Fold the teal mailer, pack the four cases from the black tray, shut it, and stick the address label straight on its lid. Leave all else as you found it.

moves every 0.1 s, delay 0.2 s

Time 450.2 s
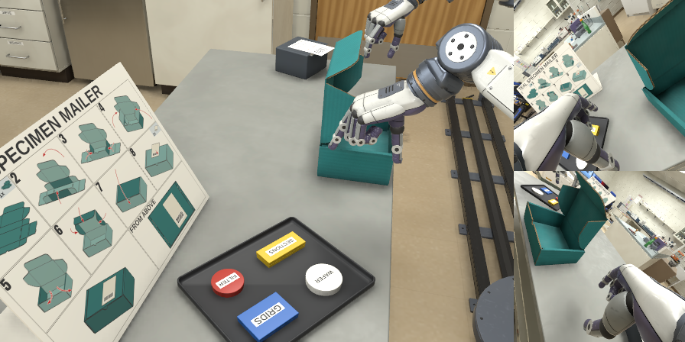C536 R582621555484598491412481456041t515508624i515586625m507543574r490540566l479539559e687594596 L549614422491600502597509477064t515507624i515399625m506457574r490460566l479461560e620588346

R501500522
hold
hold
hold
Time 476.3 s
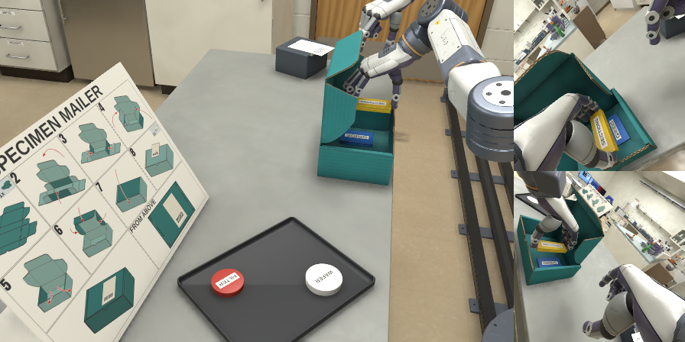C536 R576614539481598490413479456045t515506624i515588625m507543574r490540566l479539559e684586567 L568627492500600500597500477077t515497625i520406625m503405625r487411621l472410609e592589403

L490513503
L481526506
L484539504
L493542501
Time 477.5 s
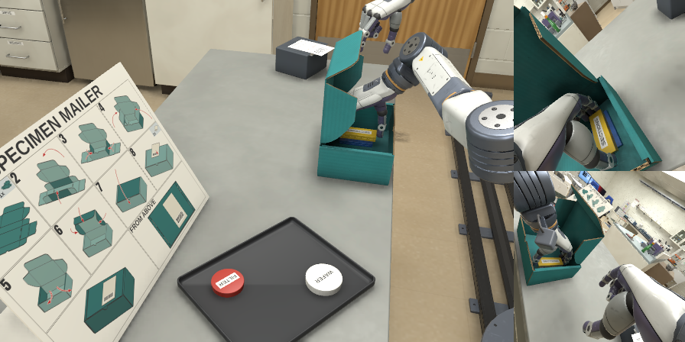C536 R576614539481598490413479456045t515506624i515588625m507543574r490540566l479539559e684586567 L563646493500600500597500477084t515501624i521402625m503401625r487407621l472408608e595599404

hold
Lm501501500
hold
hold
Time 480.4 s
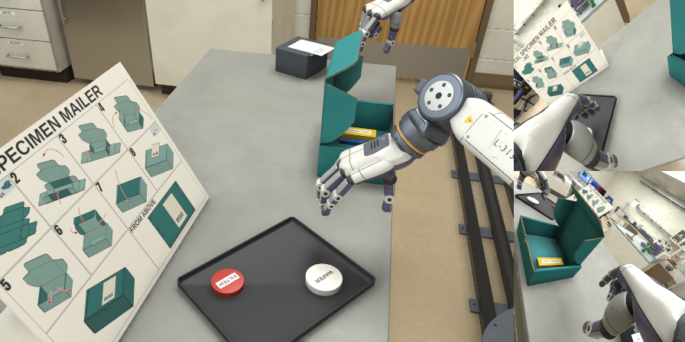C536 R576614539481598490413479456045t515506624i515588625m507543574r490540566l479539559e684586567 L542630401500600500599500487083t515501625i521402626m504404625r487403621l472403606e607589324

L479522463500498501500
L488517476l501500500
L495507490l500499500
hold
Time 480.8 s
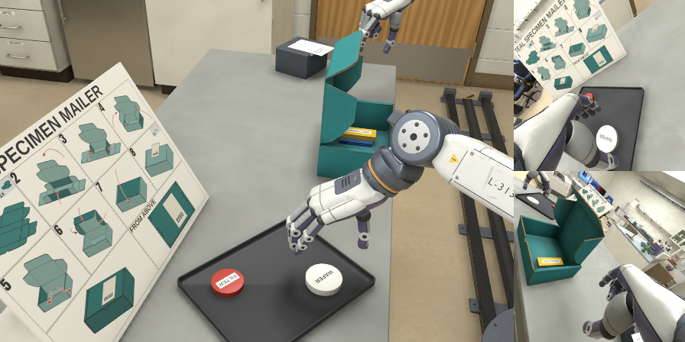C536 R576614539481598490413479456045t515506624i515588625m507543574r490540566l479539559e684586567 L531637385500600501600500490082t515502625i521405625m504405625r487404621l472405607e611590320

L501500501499499500500
hold
hold
hold
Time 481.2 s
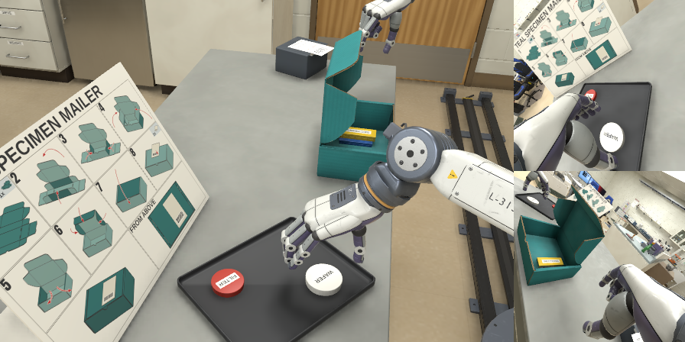C536 R576614539481598490413479456045t515506624i515588625m507543574r490540566l479539559e684586567 L531637384500600500600500491082t515502625i521405625m504405625r487404621l472404606e611590320

L499510499t500498500i500501500m500501500r500503500l500501501
L499520498t500492501i500504501m500503500r500505500l500503501
L499524498t500496500i500504500m500504500e501504500
L499521499t500497500i500502500m500501500
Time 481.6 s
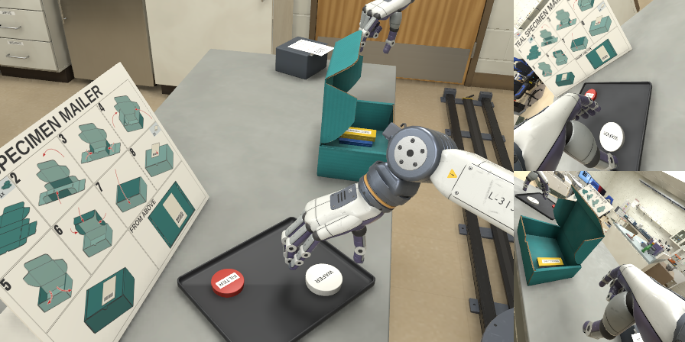C536 R576614539481598490413479456045t515506624i515588625m507543574r490540566l479539559e684586567 L531640384500600500600500491081t515501625i521405625m504405625r487405621l472405607e612591320

L500515500t500491500i500505500m500503500
L501512500t500499500i500501500m500502500
L500506500t500493500i500504500m500504500
Lt500505499i500498499m499500500l500502501
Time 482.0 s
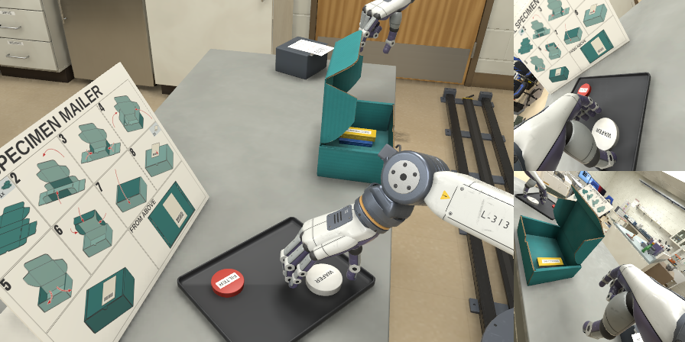C536 R576614539481598490413479456045t515506624i515588625m507543574r490540566l479539559e684586567 L531647384500600500600500491069t515493625i521411626m504409625r487408621l472407608e612592320

Lm500499500
Lt500492500i500509500m500511500r500512500l500516501
Lt500488500i500513500m500512500l500514501
Li500513500m500512500r500512500l500512500
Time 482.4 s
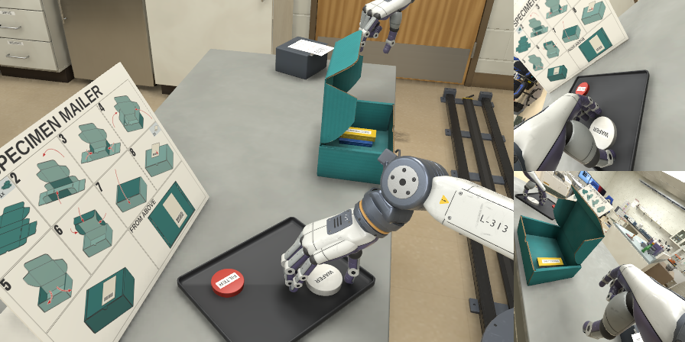C536 R576614539481598490413479456045t515506624i515588625m507543574r490540566l479539559e684586567 L530648384500600500600500491071t515496624i521410625m504410625r487409621l472409608e612593320

Lt500496500i500505500m500505500
Lt500495500i500502500m500501500r500504500l501500500
Lt501486498i500505499m500502499l500499500
Lt501479497i500509499m500504499
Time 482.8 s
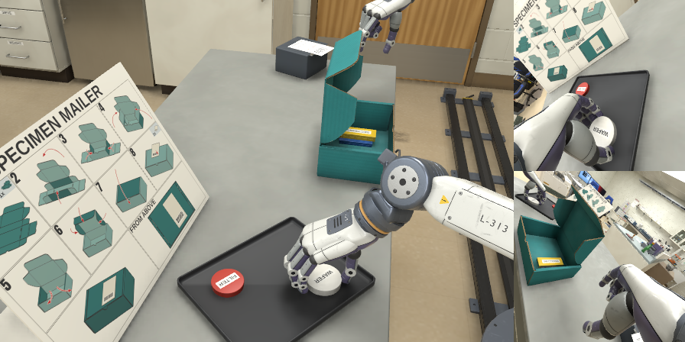C536 R576614539481598490413479456045t515506624i515588625m507543574r490540566l479539559e684586567 L530648384500600500600500491053t515488625i521421625m504420625r487422621l472424609e612593320

hold
Lt501480497i499513499m500509499r500503500l500502500
hold
Ll500502500
hold
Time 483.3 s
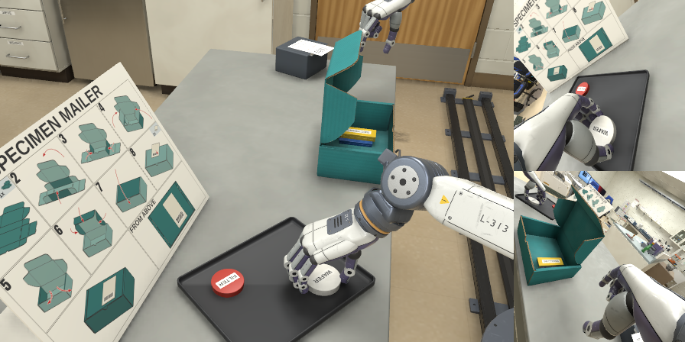C536 R576614539481598490413479456045t515506624i515588625m507543574r490540566l479539559e684586567 L530648384500600500600500491050t516486625i521420626m504420625r487426621l472424609e612593320

hold
L502487502
L505474506
L514471520500501500500
L525477533500502500500
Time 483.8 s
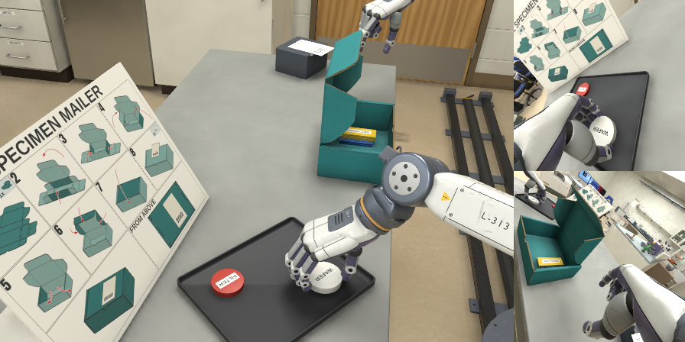C536 R575614539481598490413479456045t515506624i515588625m507543574r490540566l479539559e684586567 L531644384500600500600500491050t516486625i521421626m503420626r487427621l472425609e612591320

L532482542500503500500
L534483544500503500500e488498514
L534484545500503500500e486497516
L534485545500503499500t500480496
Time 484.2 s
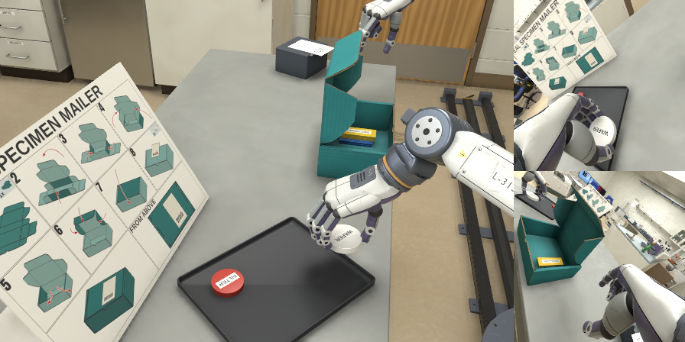C536 R576614539481598490413479456045t515506624i515588625m507543574r490540566l479539559e684586567 L543635400500600500599500488050t516486625i521421626m503420626r487427621l472425609e608591324

L534485545500503499500
L534485546
L531487547500502500500
L528489549500503500500
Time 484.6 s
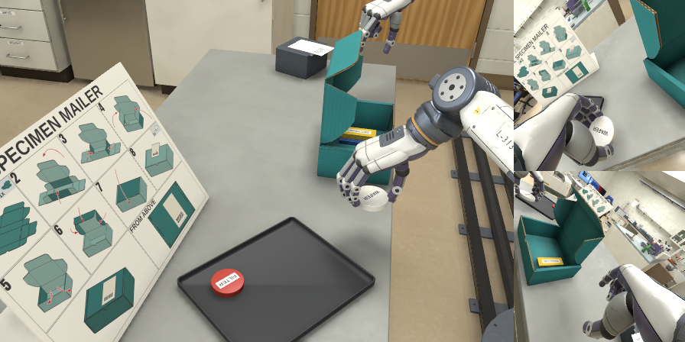C536 R576614539481598490413479456045t515506624i515588625m507543574r490540566l479539559e684586567 L556629418500600500599500484050t515486624i521421626m503420626r487427621l472425609e601591333

L524492551500503500500e480500546
L520494553500503499500
L517496556500503499500
L514498556500503500500
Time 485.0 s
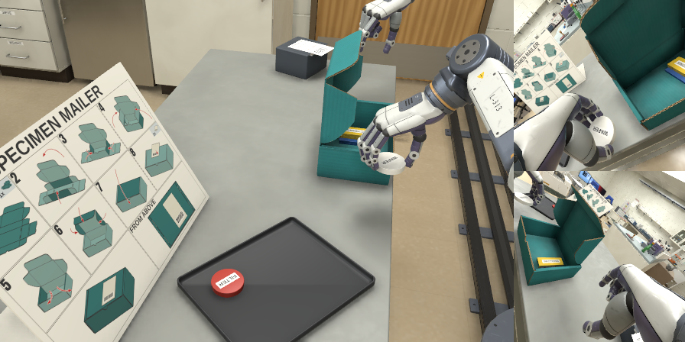C536 R576614539481598490413479456045t515506624i515588625m507543574r490540566l479539559e684586567 L566626439500600500598500481050t515486624i521421626m503420626r487427621l472425609e593592352

L507500556
L499502555500502500500e495497553
L489504555e498495551
L484505551e501495547
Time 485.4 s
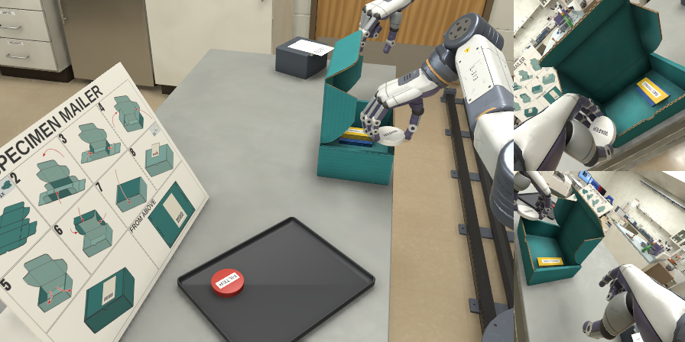C536 R576614539481598490413479456045t515506624i515588625m507543574r490540566l479539559e684586567 L569625462500600499597499478050t515486624i521421626m503420626r487427621l472425609e589592374

L488504533
L494501513
hold
hold
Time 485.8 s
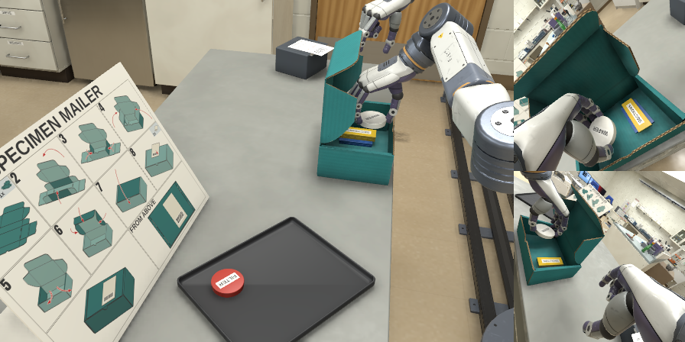C536 R576614540481598490413479456045t515506624i515588625m507543574r490540566l479539559e684586567 L564627476501600499597499477050t515486624i521421626m503420626r487427621l472425609e589591387

hold
L489515503
L481532505501499500500
L484546504
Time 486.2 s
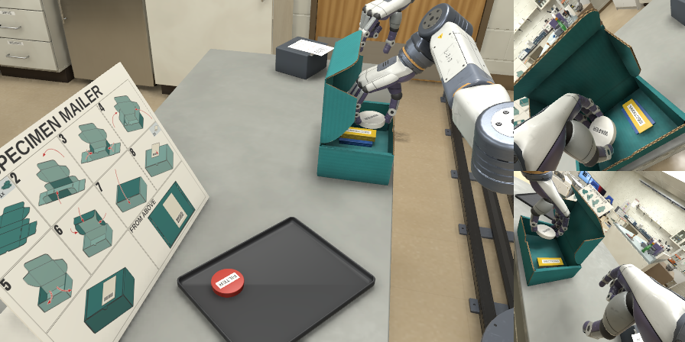C536 R576614539481598490413479456045t515506624i515588625m507543574r490540566l479539559e684586567 L563628476500600500597500477050t515486624i521421626m503420626r487427621l472425609e589592387

L493549502
L499538500
L500523499t500485498i500510499m501506499
L500510499t500495500i500503500m500502500e500501500
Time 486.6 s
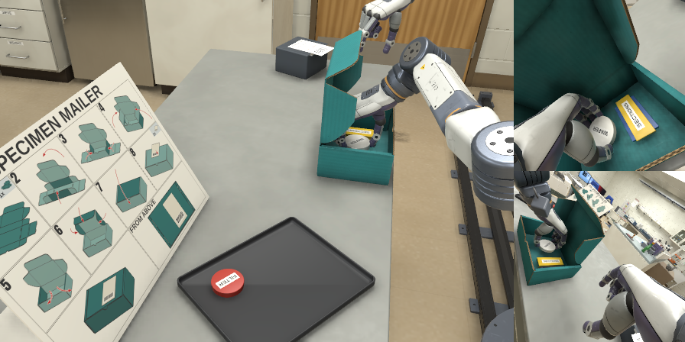C536 R575614539481598490413479456045t515506624i515588625m507543574r490540566l479539559e684586567 L559646477501600500597499478050t515486624i521421626m503420626r487427621l472425609e592601388

L500504500t500501500i500499500m500499500r500499500l500499500e499498500
Lt500503500i500497500m500497500r500496500l500496500
Lt500504500i500495500m500495500r500494500l500494500
Lt500514500i500486500m500485500r500481500l500482498
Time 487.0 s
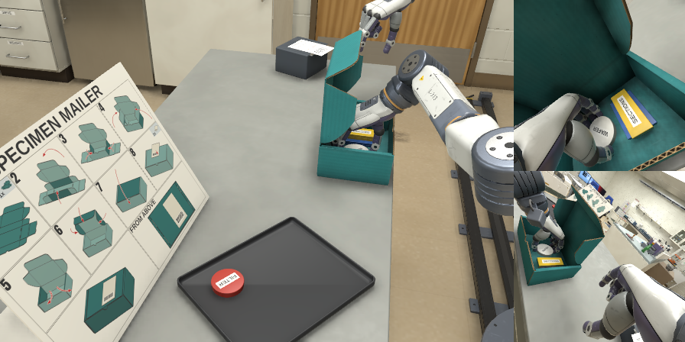C536 R576614539481598490413479456045t515506624i515588625m507543574r490540566l479539559e684586567 L559648477500600501598500478054t515488624i521419626m504419626r487426621l472424609e592601388

Lt500511500i500489500m500484500r500484500
Lt500507500m501486499r500488500
Li500500499m501492499
Lm500501500
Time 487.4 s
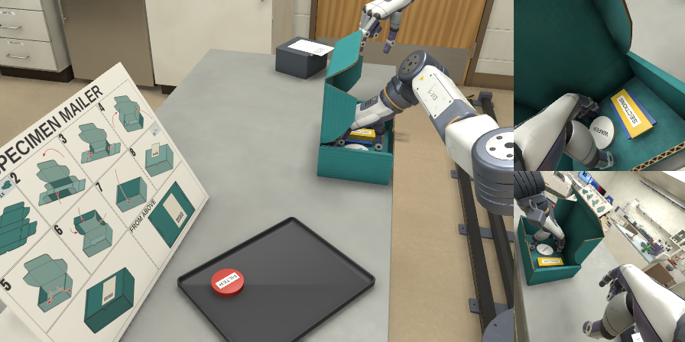C536 R576614539481598490413479456045t515506624i515588625m507543574r490540566l479539559e684586567 L559648477500600501598500478080t515499625i521407626m504403625r487408622l472406607e592601388

Lm500506500
Lm500507500
Lm500505500
hold
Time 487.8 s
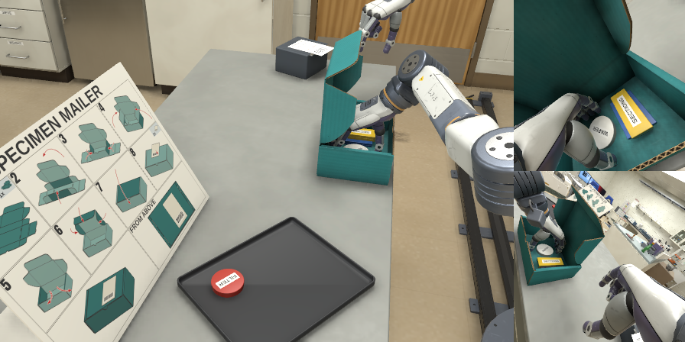C536 R576614539481598490413479456045t515506624i515588625m507543574r490540566l479539559e684586567 L559649477500600501598500478078t515500625i521408625m504406625r487407622l472406607e592601388

L500491500
L500476500
L500460499
L502451498
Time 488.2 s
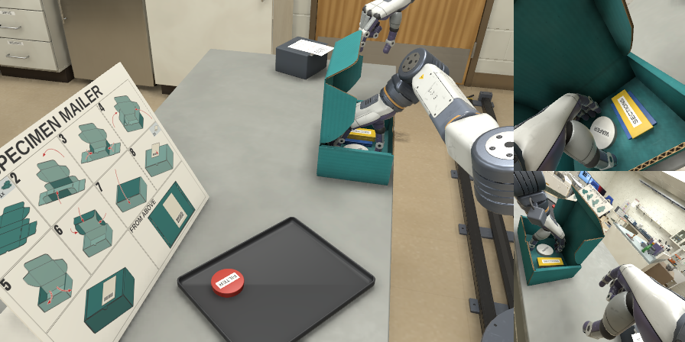C536 R575614539481598490413479456045t515506624i515588625m507543574r490540566l479539559e684586567 L558644477500600501598500478077t515499625i521408625m504408625r487407622l472406607e591599388

L510454491e494479493
L524468478e495487482
L530483465499500500500e496494468
L527491456
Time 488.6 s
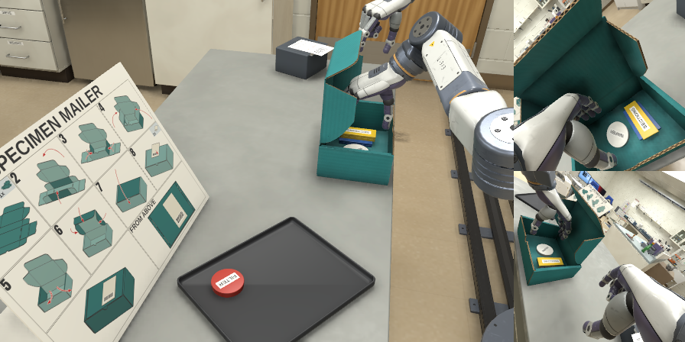C536 R576614540481598490413479456045t515506624i515588625m507543574r490540566l479539559e684586567 L563627473500600501598500478077t515499625i521408625m504408625r487407622l472406607e589592384

L514496451
L501500446500498499500
L491502443t500499499
L485502444500498499500e511496444
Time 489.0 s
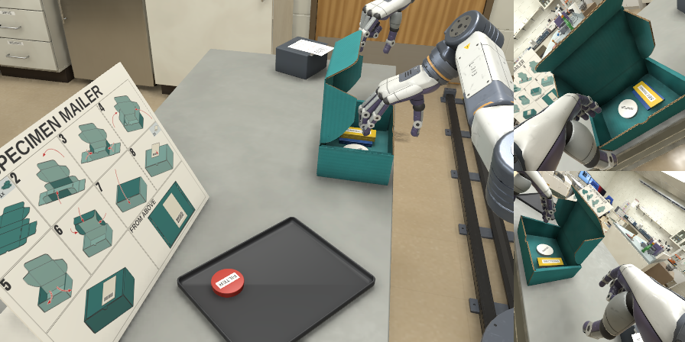C536 R576614539481598490413479456045t515506624i515588625m507543574r490540566l479539559e684586567 L570625454499600501598501479077t515499625i521408625m504408625r487407622l472406607e590593366

L480503447499498499500
L474503451
L466504457499498500500
L458504462500498500500
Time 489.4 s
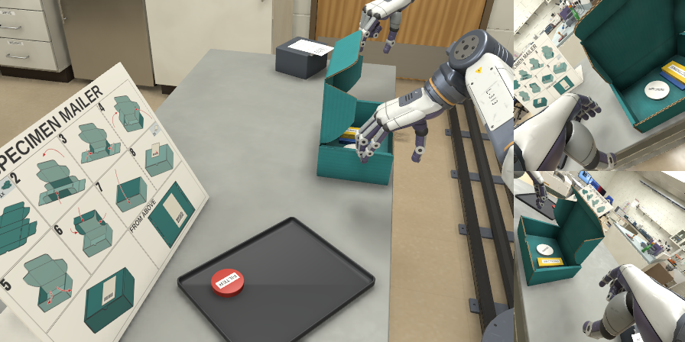C536 R576614539481598490413479456045t515506624i515588625m507543574r490540566l479539559e684586567 L562626432500600500598500481075t515498624i521408625m504408625r487407622l472406607e595591345

L453504467500498500500
L450504469
L449505470500498501500r500501500e504495491
L450505470500498501500
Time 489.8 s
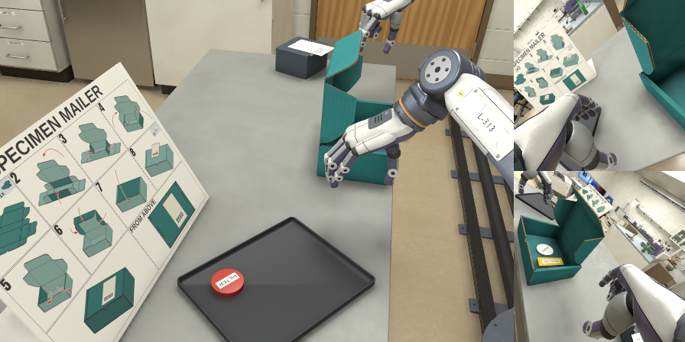C536 R576614539481598490413479456045t515506624i515588625m507543574r490540566l479539559e684586567 L544627418501600500599499483076t515498624i521408625m504408625r487407622l472406607e599591336

L449504470500498501500
L449504471500498500500
L448504471500498500500
L449504471500498501500
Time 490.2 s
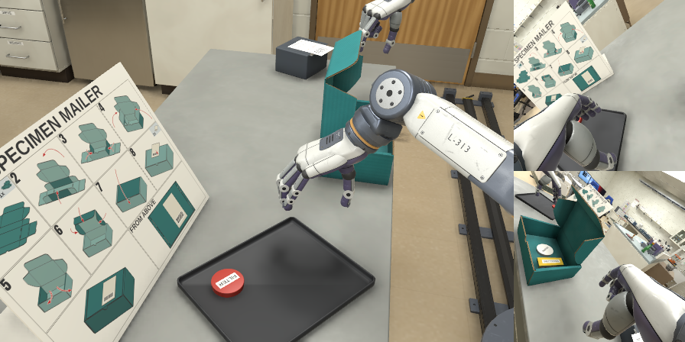C536 R576614539481598490413479456045t515506624i515588625m507543574r490540566l479539559e684586567 L524629405501600500599499486076t515498624i521408625m504408625r487408622l472406607e599589336

L449504471500498501500
L449504471500498501500
L454509470500498501500l500501500
L463519468500498501500
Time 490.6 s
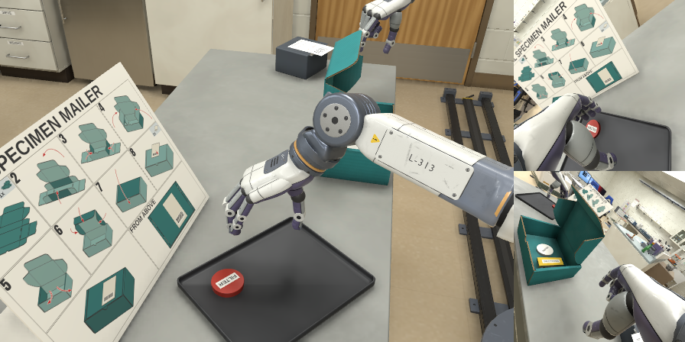C536 R576614539481598490413479456045t515506624i515588625m507543574r490540566l479539559e684586567 L503631392501600500599499489076t515498624i521408625m504408625r487408622l472406607e596589343

L477520473
L490512486
hold
L500500501
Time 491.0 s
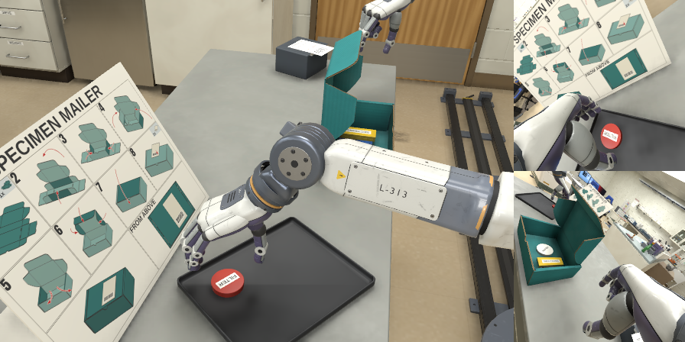C536 R575614539481598490413479456045t515506624i515588625m507543574r490540566l479539559e684586567 L493637382501600500600499490076t515498624i521408625m504408625r487408622l472407607e594590348

hold
L500502500t500497501i500502500r500502500l500501501
L499511500m500502500l501503501
L499520500t500496500i500504500m500504500r500504500e500505503
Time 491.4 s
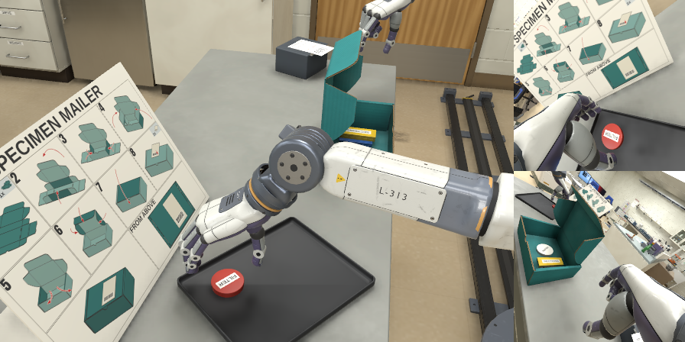C536 R576614539481598490413479456045t515506624i515588625m507543574r490540566l479539559e684586567 L493638382500600500600500490075t515498624i521408625m504408625r487408622l472406607e594590348

L499523500t500494500m500501500l500502501
L499520500t500499500m500503500
L500515500
L500511500m500502500
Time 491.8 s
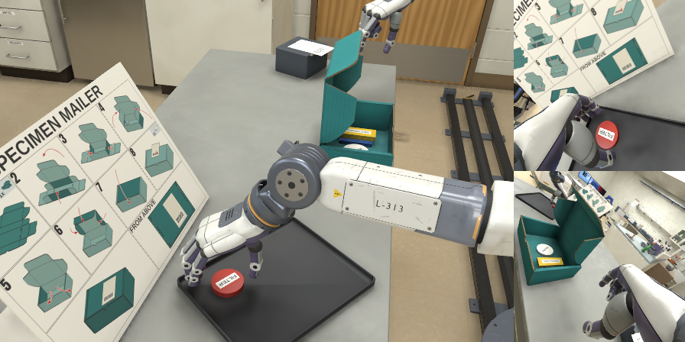C536 R575614539481598490413479456045t515506624i515588625m507543574r490540566l479539559e684586567 L492646382500600500600500490066t515493624i521412625m504410625r487412622l472409609e594593350

L500506500
hold
hold
Lt500495500i500507500m500506500r500506500l500505500
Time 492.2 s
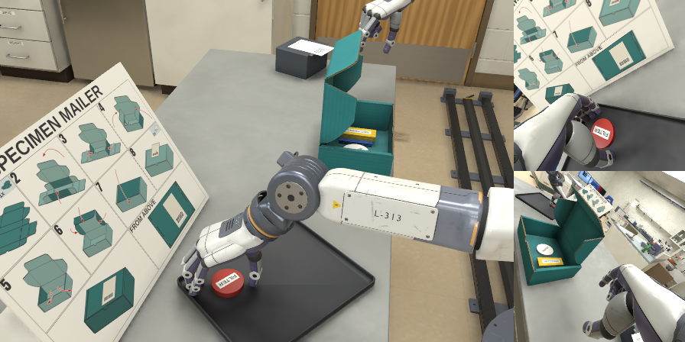C536 R576614539481598490413479456045t515506624i515588625m507543574r490540566l479539559e684586567 L493648382500600500600500490067t515494625i521412625m504412625r487412622l472409609e594594350

Lt500489500i500513500m500512500r500512500l500512500
Lt500489500i500513500r500512500l500511500
Lt500489500i500512500m500512500r500512500l500511500
Lt500495500i500501500m500505500r500505500l500505500
Lt500497499i500501500m500499500r500503500l500503500
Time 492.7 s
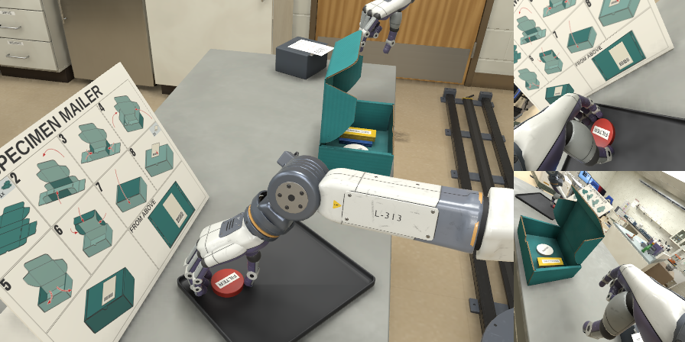C536 R576614539481598490413479456045t515506624i515588625m507543574r490540566l479539559e684586567 L493648382500600500600500490047t515485625i521424625m504423625r487424622l472421609e594594350

Lt501489498i499504499m500500499
Lt501482497i499509499m500503499
Lt501481497i499510498m500505499
Lt501480497i500513498m500508499r500503500l500503500
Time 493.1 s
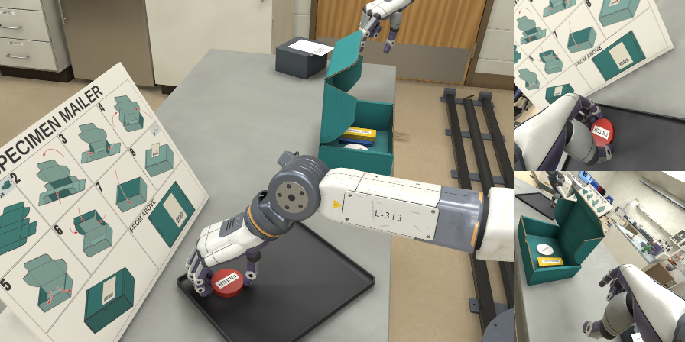C536 R576614539481598490413479456045t515506624i515588625m507543574r490540566l479539559e684586567 L493648382500600500600500490046t515484624i521424625m504423625r487428622l472426609e594594350

hold
Lm501508499
Lt501481496
hold
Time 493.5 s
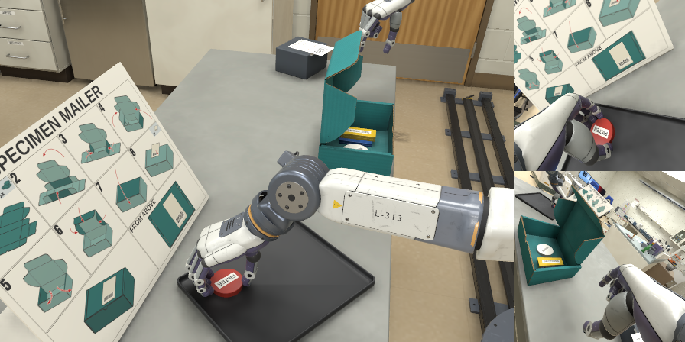C536 R576614539481598490413479456045t515506624i515588625m507543574r490540566l479539559e684586567 L493648382500600500600500490044t515483624i522425625m504423625r487431622l472428609e594594350

L501494501
L503481502
L511474508
L526477516
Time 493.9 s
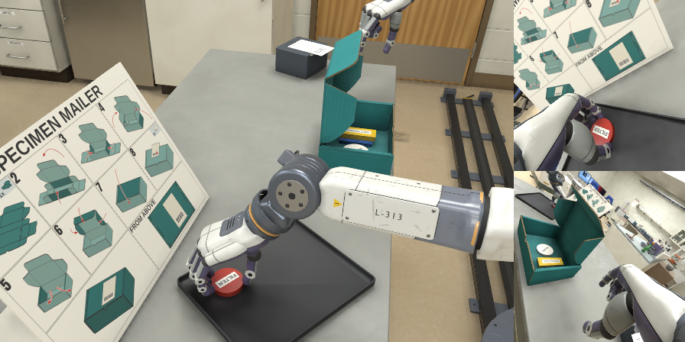C536 R575614539481598490413479456045t515506624i515588625m507543574r490540566l479539559e684586567 L493646382500600500600500490044t515483624i522425625m504423626r487431622l472428609e594593349

L539485523500501500500
L545489527500502500500e511497474
L546490529500502499500
L547490530500502499500
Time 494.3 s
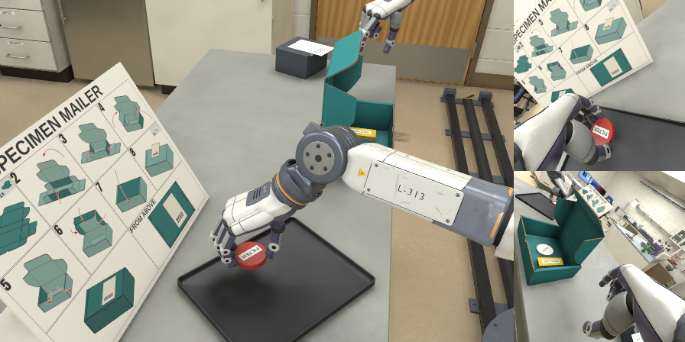C536 R576614539481598490413479456045t515506624i515588625m507543574r490540566l479539559e684586567 L506638391499600500599501489044t515483624i522425625m504423626r487431622l472428609e598592339

L547490530500502499500
L547490529500502499500
L547491530500502499500
L547491530500502499500
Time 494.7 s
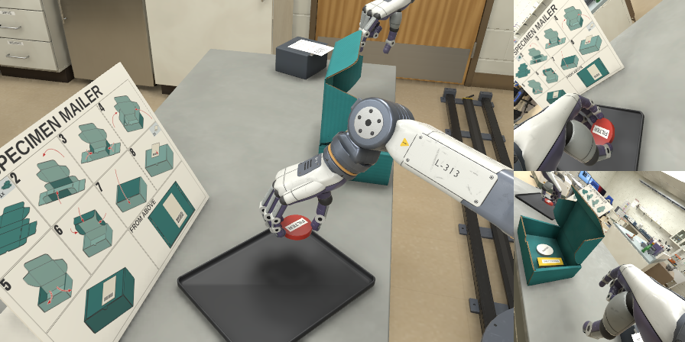C536 R576614539481598490413479456045t515506624i515588625m507543574r490540566l479539559e684586567 L525634403500600500599500487044t515483624i522425625m504423626r487431622l472428609e601591334

L547490530500502499500e498497502
L546489530500502500500
L545490530500502500500
L545491531500502499500
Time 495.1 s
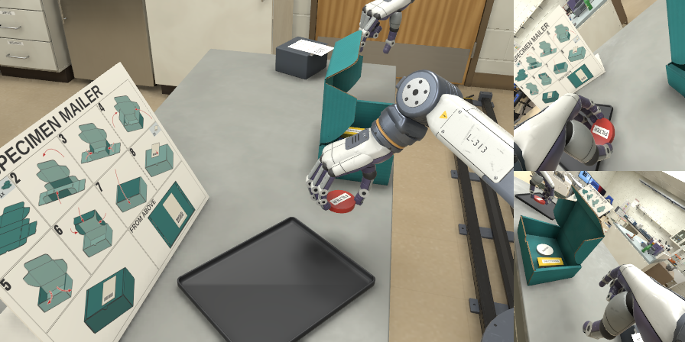C536 R576614539481598490413479456045t515506624i515588625m507543574r490540566l479539559e684586567 L544630415499600500599501485044t515483624i522425625m504423626r487431622l472428609e601591334

L541492534500502499500
L536493538500502499500t502481497i499513498m500508498e486500528
L530494542500502499500
L524495547500502499500
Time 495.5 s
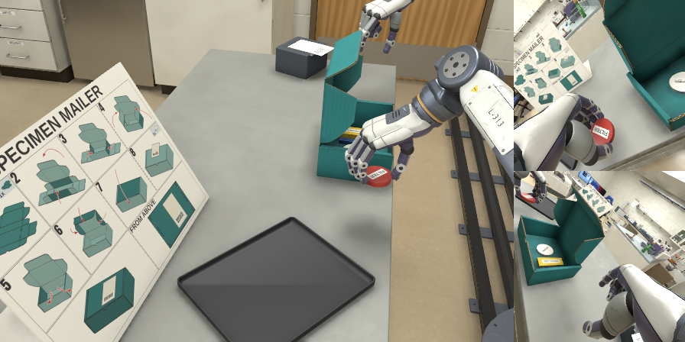C536 R576614539481598490413479456045t515506624i515588625m507543574r490540566l479539559e684586567 L561627429500600500598500482044t515483624i522425626m504423626r487431622l472428609e596592342

L519497551500502499500
L515498553500502500500
L509499554500502500500e491498552
L502501553
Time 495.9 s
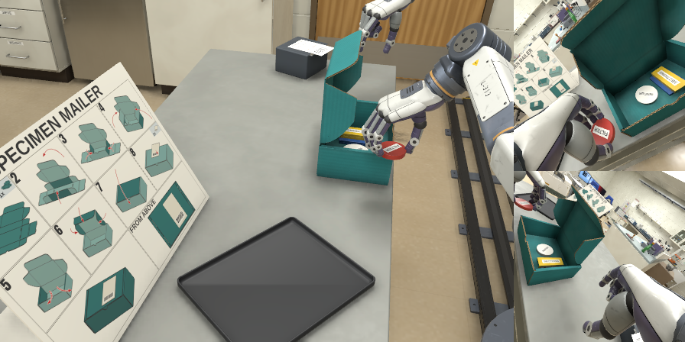C536 R576614539481598490413479456045t515506624i515588625m507543574r490540566l479539559e684586567 L569625449500600500598500479044t515484625i522425626m504424626r487431622l472428609e590593362

L493503552500501500500
L485505551
L484505541
L491503521
